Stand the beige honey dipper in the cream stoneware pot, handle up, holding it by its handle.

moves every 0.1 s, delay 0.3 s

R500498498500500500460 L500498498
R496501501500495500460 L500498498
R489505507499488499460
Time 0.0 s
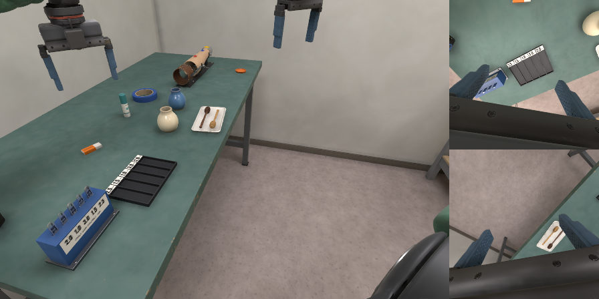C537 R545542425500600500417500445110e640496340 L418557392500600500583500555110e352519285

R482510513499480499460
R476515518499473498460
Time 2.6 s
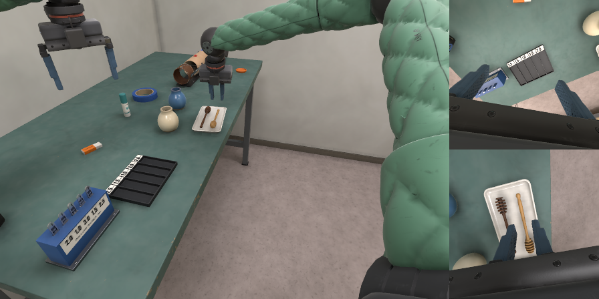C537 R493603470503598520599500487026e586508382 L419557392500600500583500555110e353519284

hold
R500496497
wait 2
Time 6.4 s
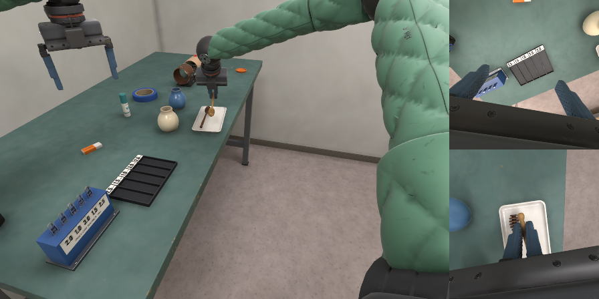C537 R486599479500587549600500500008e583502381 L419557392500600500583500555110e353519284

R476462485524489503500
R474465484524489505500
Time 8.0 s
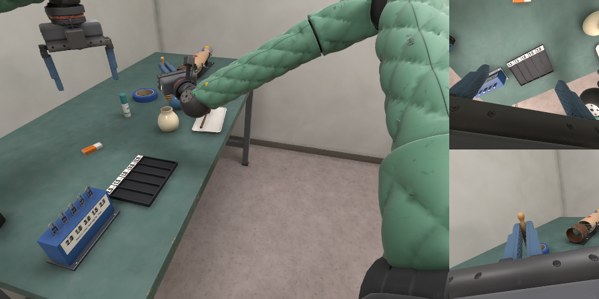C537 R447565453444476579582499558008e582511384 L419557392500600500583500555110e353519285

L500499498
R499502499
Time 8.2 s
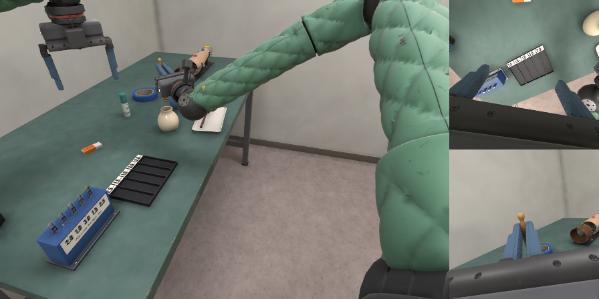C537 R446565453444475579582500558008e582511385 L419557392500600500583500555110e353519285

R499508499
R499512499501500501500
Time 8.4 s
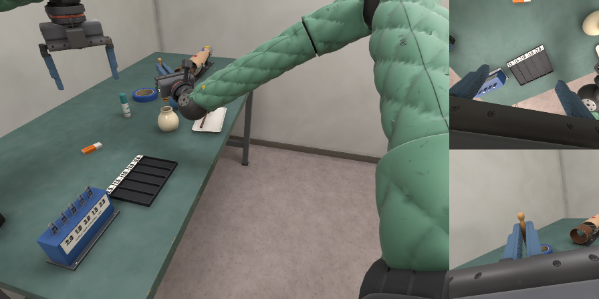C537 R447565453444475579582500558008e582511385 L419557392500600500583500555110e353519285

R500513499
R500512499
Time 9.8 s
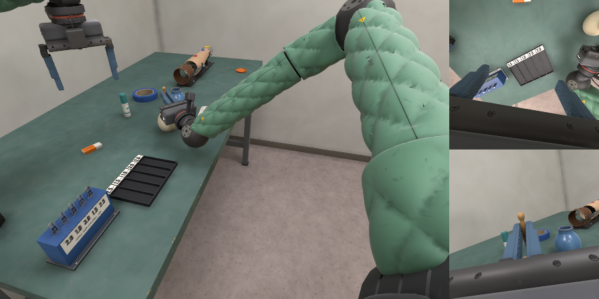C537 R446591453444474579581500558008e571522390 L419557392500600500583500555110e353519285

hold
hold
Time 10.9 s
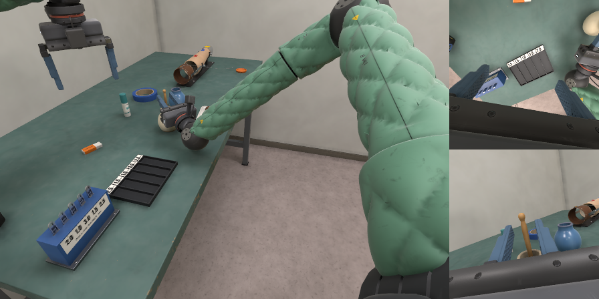C537 R447591452444474579582500558036e572521390 L419557392500600500583500555110e353519285

R518468472
R515468477
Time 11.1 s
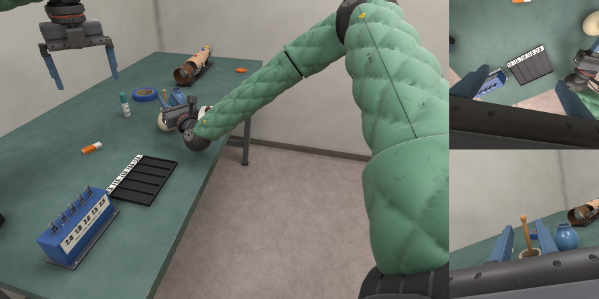C537 R451589447444474579582500558036e578518388 L419557392500600500583500555110e353519285

R510473484
R505482491
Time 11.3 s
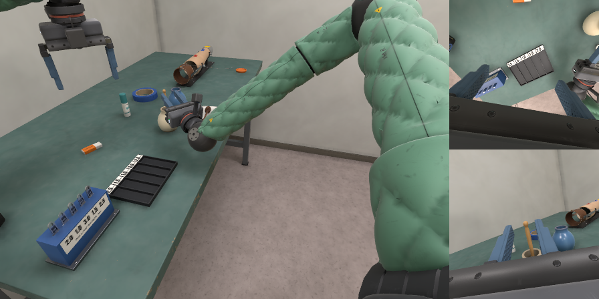C537 R455583441444474579582500558036e584515386 L419557392500600500583500555110e353519285

R502491496
hold
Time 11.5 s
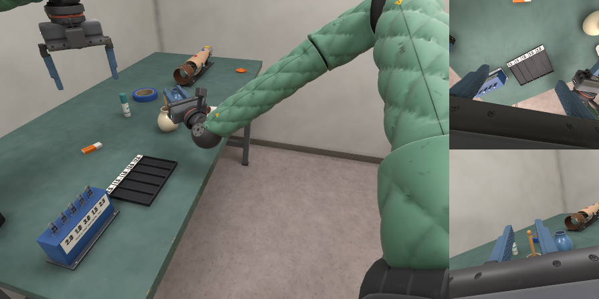C537 R458577437444474579582500558036e589512383 L419557392500600500583500555110e353519285

hold
hold
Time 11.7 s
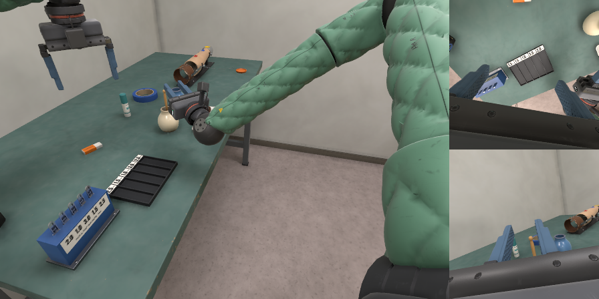C537 R459574436444474579582500558036e590511383 L419557392500600500583500555110e353519285

hold
hold
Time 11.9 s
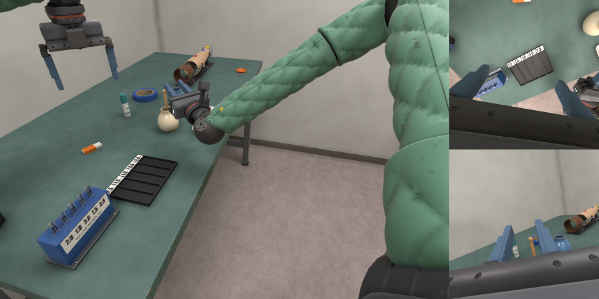C537 R459574435444474579582500558036e591511382 L419557392500600500583500555110e353519285

hold
hold
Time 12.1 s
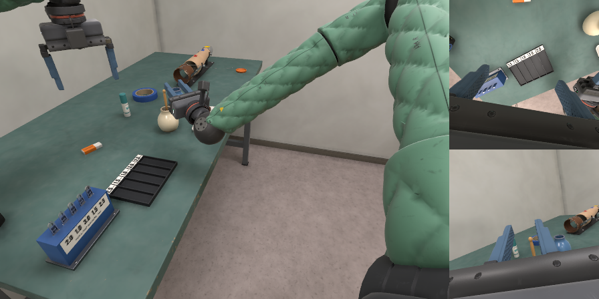C537 R459574435444474579582500558036e590511382 L419557392500600500583500555110e353519285

hold
hold
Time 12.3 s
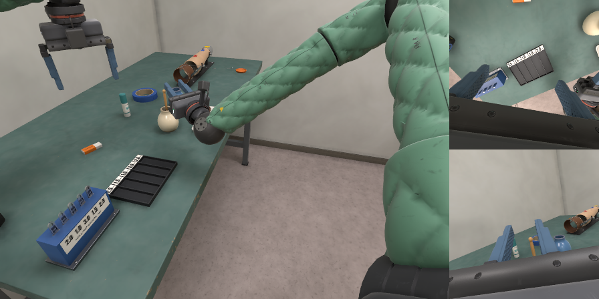C537 R459574435444474579582500558036e590511382 L419557392500600500583500555110e353519285

hold
hold
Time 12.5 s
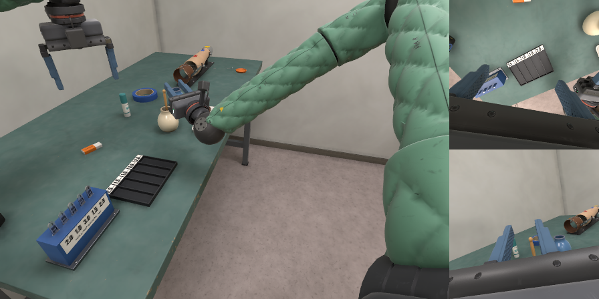C537 R459574435444474579582500558036e590511382 L419557392500600500583500555110e353519285

hold
hold
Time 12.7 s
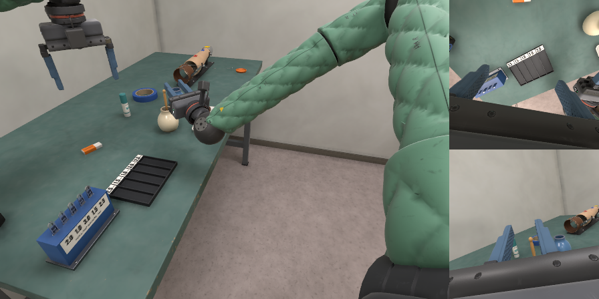C537 R459574435444474579582500558036e590511382 L419557392500600500583500555110e353519285

done
